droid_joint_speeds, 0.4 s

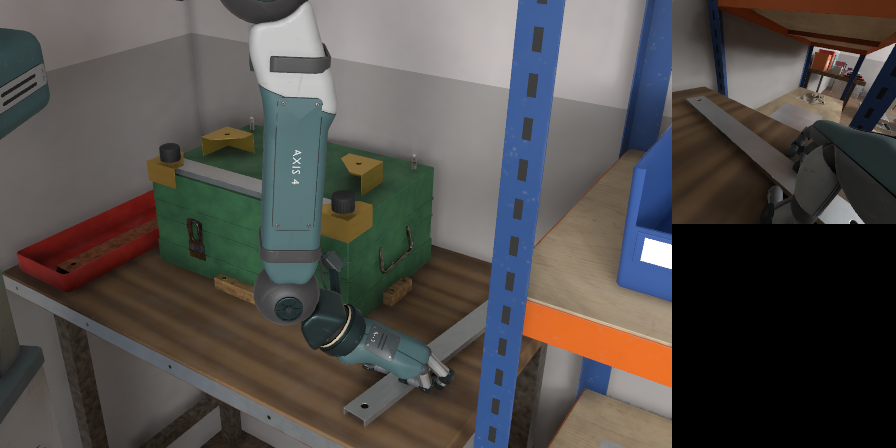R joints 77 92 93 -51 44, 206 -483 -2, 47 -17 -87, -35 -94 0, 30, tips 16 15 107, 16 78 107, 6 43 74. Torso joints 794. Base. Camera -583 -465 634, 88 9 -46, 9 -100 -1

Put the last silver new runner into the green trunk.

[0.00, 0.00, 0.00, 0.00, 0.00, 0.78, 0.001, 0.012, -0.002, 0.001, -0.022, 0.000, 0.000, 0.000, 0.000, 0.000, 0.000, 0.000, 0.000]
